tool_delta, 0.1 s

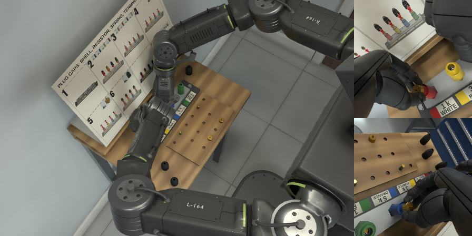R -46 1106 548, 2 98 20, -10 20 -98, 9, tips 12 29 105, 21 50 105, 5 51 105, -8 34 54, -18 33 49. L -112 1107 448, 17 98 -10, 84 -20 -51, 9, tips 13 -28 105, 20 -50 106, 5 -50 106, -8 -34 53, -17 -33 48. Base. Camera 1189, -2 92 39, 100 2 0

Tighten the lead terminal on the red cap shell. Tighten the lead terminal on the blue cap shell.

R501500500500513569491t501506499i499498499m500498499r500500499l500500499 L500500500500487569491t499494498i500504499m500502499r499500498l500500499 B500500500
